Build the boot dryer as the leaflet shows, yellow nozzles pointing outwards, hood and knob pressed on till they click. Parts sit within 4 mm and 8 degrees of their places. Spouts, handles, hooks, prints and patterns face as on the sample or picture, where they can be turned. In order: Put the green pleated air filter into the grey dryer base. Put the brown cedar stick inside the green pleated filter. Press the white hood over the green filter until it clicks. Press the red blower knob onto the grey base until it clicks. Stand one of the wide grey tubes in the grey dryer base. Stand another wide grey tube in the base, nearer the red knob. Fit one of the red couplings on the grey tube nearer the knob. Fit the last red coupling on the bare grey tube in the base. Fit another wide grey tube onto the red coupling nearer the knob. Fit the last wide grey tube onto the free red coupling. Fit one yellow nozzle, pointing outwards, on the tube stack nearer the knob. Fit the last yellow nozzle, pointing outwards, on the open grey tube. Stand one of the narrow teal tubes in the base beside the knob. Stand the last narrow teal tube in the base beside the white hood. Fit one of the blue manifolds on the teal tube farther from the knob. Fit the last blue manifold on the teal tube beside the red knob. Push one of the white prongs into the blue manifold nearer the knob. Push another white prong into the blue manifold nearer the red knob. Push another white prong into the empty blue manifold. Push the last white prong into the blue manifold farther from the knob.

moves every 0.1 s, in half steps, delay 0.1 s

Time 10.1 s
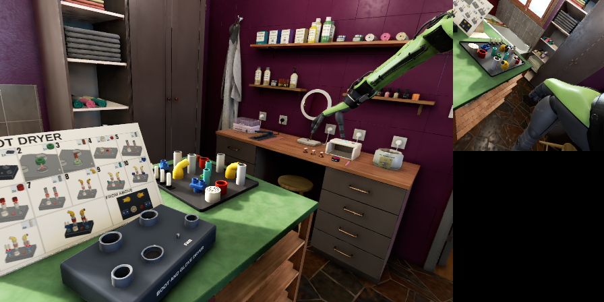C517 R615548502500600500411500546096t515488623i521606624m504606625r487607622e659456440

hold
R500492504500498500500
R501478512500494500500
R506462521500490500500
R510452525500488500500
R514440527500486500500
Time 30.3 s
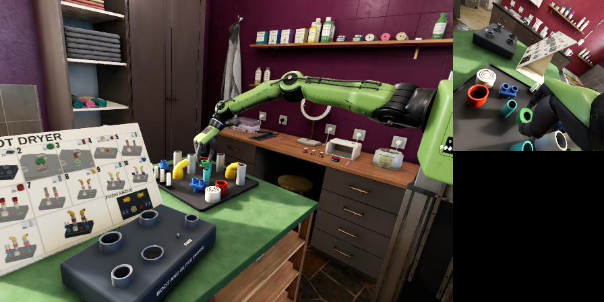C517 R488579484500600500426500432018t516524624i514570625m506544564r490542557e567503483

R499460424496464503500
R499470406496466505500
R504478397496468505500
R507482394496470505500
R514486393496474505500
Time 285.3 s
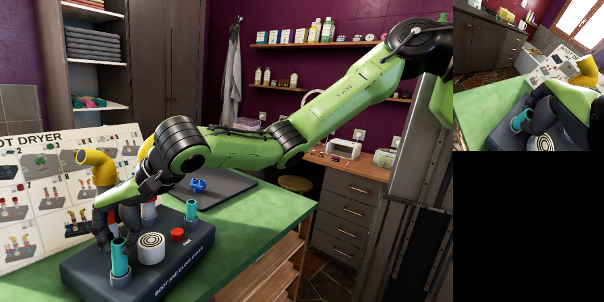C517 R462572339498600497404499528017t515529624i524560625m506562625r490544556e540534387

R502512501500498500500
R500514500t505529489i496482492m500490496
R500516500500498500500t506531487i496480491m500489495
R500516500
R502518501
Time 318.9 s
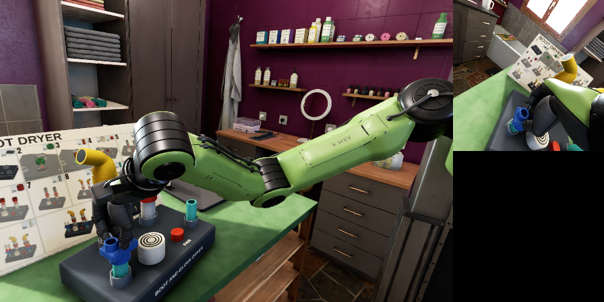C517 R462567338498600505421495560016t511531623i524563625m506561623r490543555e529551371

Rt504492501i500508500m500511502r500497507
Rt504490501i500508500m500511502r500499506
Rt502489501m500506501r500499505
Rt501495500r500500503
Rt500499500
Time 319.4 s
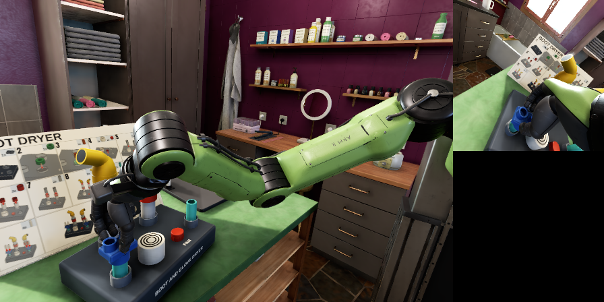C517 R462567338498600505420495560034t516522624i524571625m506572625r490541564e529551371

R501498498t499497500i500504500m500504500
R501492498502494501500t499489500i500512500m500512500
R503482499505488503500t499485500i500515500m500516500
R503474499507484504500i500512500m500512500
R503466499508480506500
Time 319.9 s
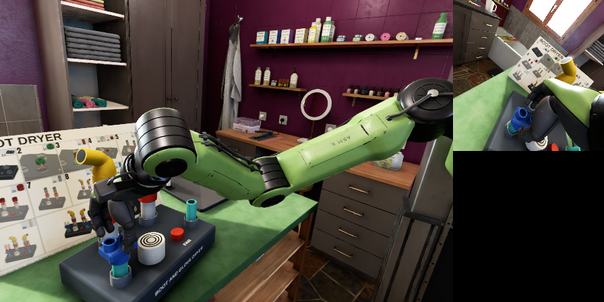C517 R462565338497600507418494557056t515512624i524582625m506583625r490540566e529551371

R501458498509476509500
R499448497511474510500
R490436493507478508500
R480428490500486504500
R468438489491498496500
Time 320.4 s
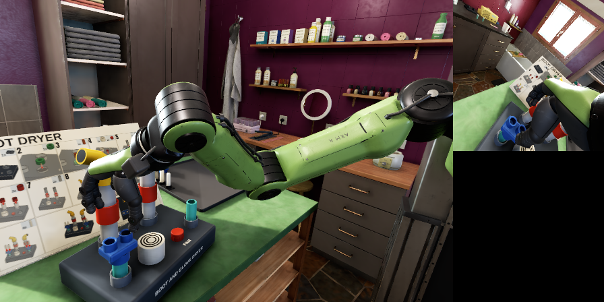C517 R461553338488598513409484538068t515505624i524588625m506588625r490540566e527548374

R460450491485506486500
R456444503485506486500
R458430517487502489500
R466420528492494494500
R475420532495490496500
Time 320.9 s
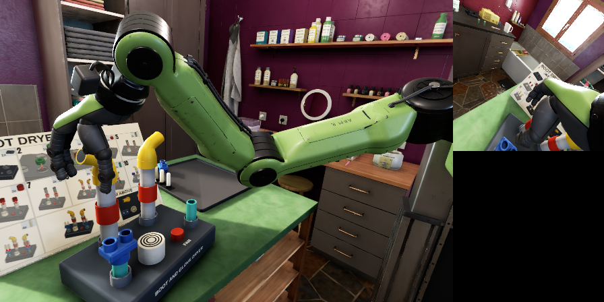C517 R451537337497600502409496540068t515505624i524588625m506588625r490540566e521534364

R481434524495492502500
R484452514493498505500
R490474506496500505500
hold
hold
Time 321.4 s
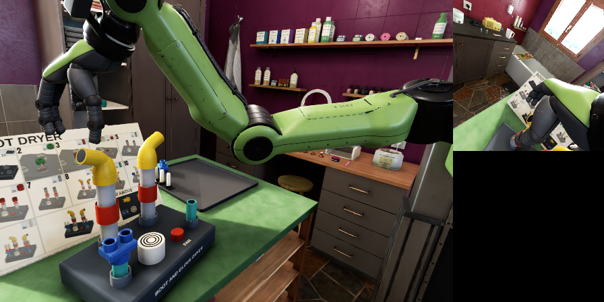C517 R446521343497600497407498536068t515505624i524588625m506588625r490540566e519523363

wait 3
R501500498
hold
hold
B500500498
B500500490
B500500478
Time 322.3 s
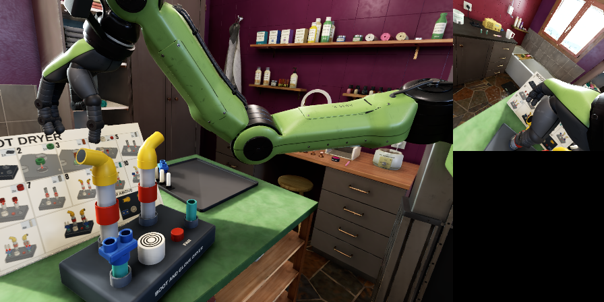C517 R446522343496600497407498536068t515505624i524588625m506588625r490540566e519523363

R499500502 B500500466
R500500504 B500500455
R500500504 B500500446
B500500438
R499498502 B499500431
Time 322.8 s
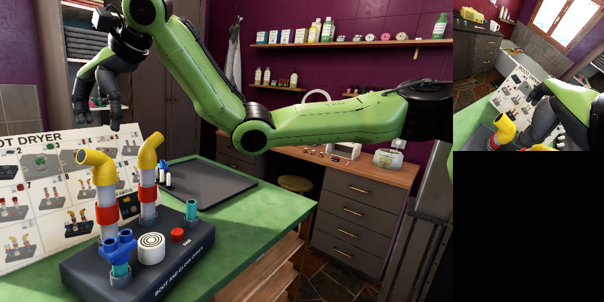C517 R445522369496600498412498548068t515505624i524588625m506588625r490540566e520523380

B499500426
B499500421
R502498501 B500500419
B500500419
B499500421
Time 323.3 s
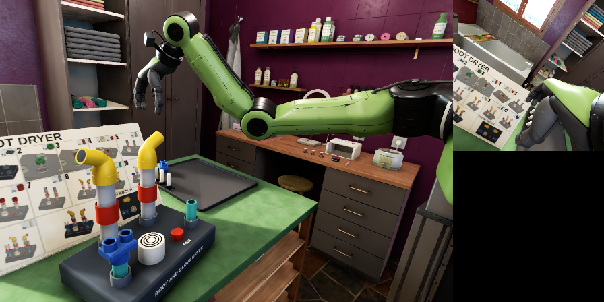C517 R455522425496600499429498570068t515505624i524588625m506588625r490540566e529523414

B499500424
R503500499 B499500427
B499500434
B499500442
B499500451
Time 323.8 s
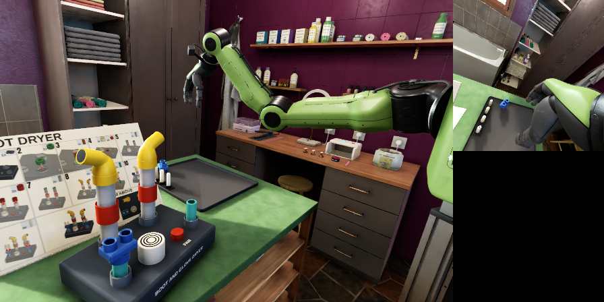C517 R479522474496600500450498587068t515505624i524588625m506588625r490540566e548523444

R500500496 B499499461
B499499472
B500499483
R497500496 B502499493
B510499500
